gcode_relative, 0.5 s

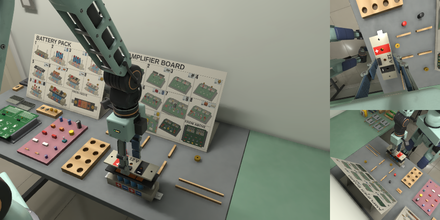R 376 63 120, -1 0 -100, 94 34 -1, 53. Base. Camera 81 -350 675, 58 55 -59, 70 -72 2

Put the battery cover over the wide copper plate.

G91 G1 X-0.2 Y0.2 Z-11.1 A0.0 B0.0 C0.0 S44.1
